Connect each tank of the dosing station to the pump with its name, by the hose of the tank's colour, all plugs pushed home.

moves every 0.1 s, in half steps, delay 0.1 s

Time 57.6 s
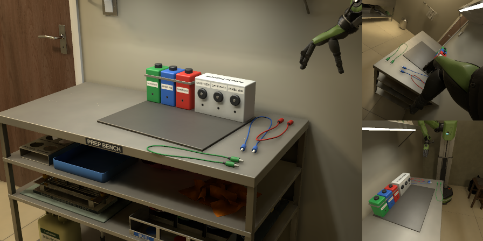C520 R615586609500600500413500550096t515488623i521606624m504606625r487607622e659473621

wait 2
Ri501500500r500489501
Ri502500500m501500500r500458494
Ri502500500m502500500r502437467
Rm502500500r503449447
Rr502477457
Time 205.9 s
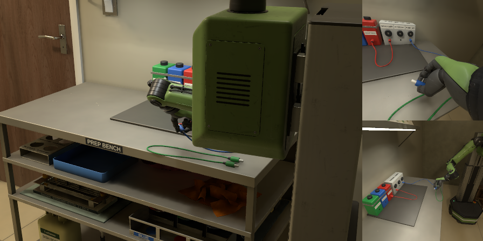C520 R505642622486590540593498538011t515533624i524559626m506560625r490543556e552601555

hold
Re498494498
R500496500
R500494500
hold
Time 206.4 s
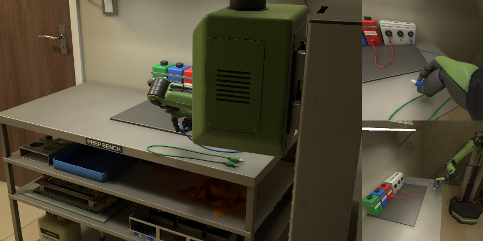C520 R505641622486590540593498538011t515533624i524559626m505560625r490543556e552600555

hold
hold
B501500500
B506500499
B514500497
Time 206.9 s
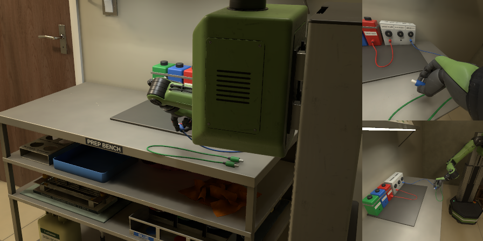C520 R505641622486590540593498538011t515533624i524559626m505560625r490543556e552600555

R498500500 B524500494
B534500492
B543500490
B550499488
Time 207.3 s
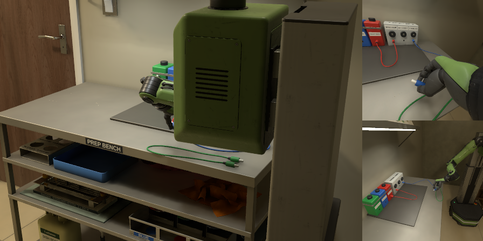C520 R498641627486590541593498536011t515533624i524559626m505560625r490543556e545600559

B555499486
B561499486
B565499486
B569499484
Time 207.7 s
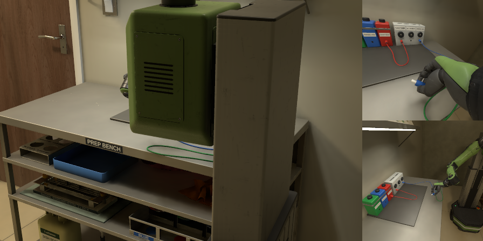C520 R483641638488590541595498532011t515533624i524559626m505560625r490543556e528600567

B571499484
B572499484
B571499483
B568499484
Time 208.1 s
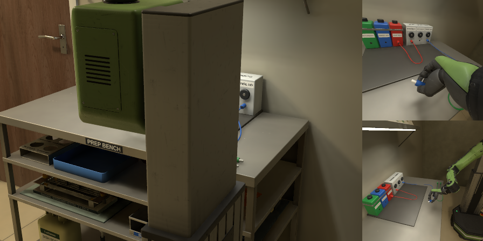C520 R464641653490590542596497528011t515533624i524559626m505560625r490543556e506600580

B565499485
B561499486
Rt503521493i497486495m500491496 B556499487
B549499489
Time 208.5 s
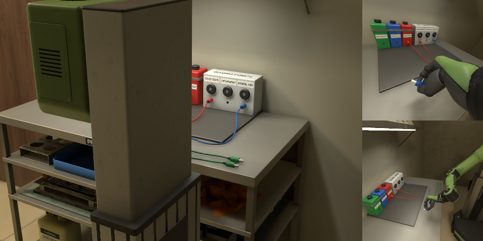C520 R449641667492590542597497523011t515534624i524559626m505561625r490543556e487600592

Rt504521492m500490495 B541499491
Rt510523491i498486494m500484493 B532500494
Rt514524490i498485493m499479490 B524500497
Rt517523491i497484493m498475488 B515500498
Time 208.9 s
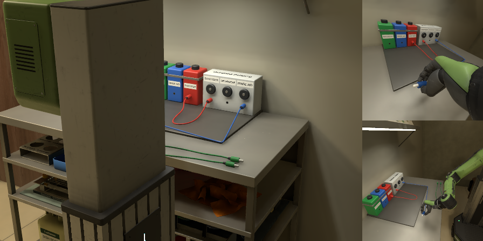C520 R441642675495591541598496520009t506539622i524557625m508568627r490543556e475600601

Rt512525489i497486494m498479491 B507500498
B506500495
B513500488
B523499479
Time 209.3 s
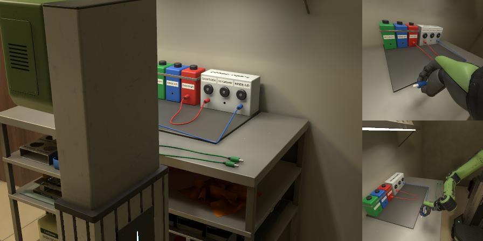C520 R440641677495591542598497519008t505539622i525556625m508568627r490543556e472600603

B532499472
R491500507 B541499465
R495500505500500502500 B548498459
R493498505 B555498452
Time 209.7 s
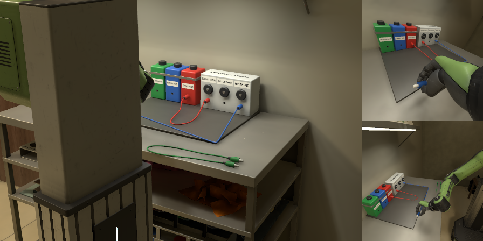C520 R444641685498591542599497510007t505539622i525555625m508568627r490543556e470600608

B560497448
B565497444
R493498507502500502500 B568496440
B570496439
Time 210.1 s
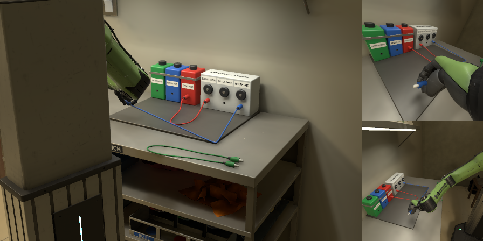C520 R452641698506591542600497494007t505540621i525555625m508568627r490543556e466600618

R493496507 B571496438
B571496440
Rt515524490m497478491 B570496440
B567496442
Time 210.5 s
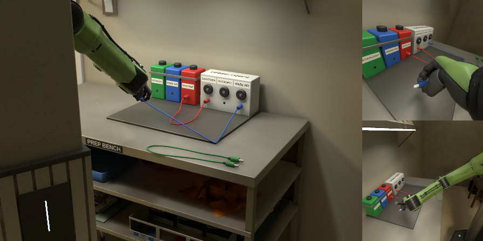C520 R465641712514591540597497475007t504540621i525555625m508569627r490543556e463600630

B563496446
B557497451
B551497457
B544498463
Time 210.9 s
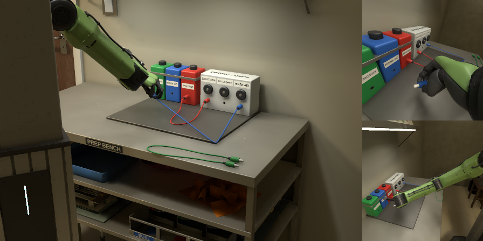C520 R478642721520591537592496460007t504541621i525555625m506569627r490543556e463600641

B537498469
B528499477
R494494511 B519499485
R492494511 B510499494
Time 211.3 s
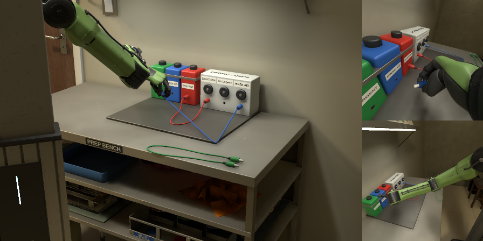C520 R486642726523591535588496452007t504541621i525555625m506570627r490543556e464600648

Rt517522491i496486494m499476490
hold
Rt514521490i496487494m499476490
hold
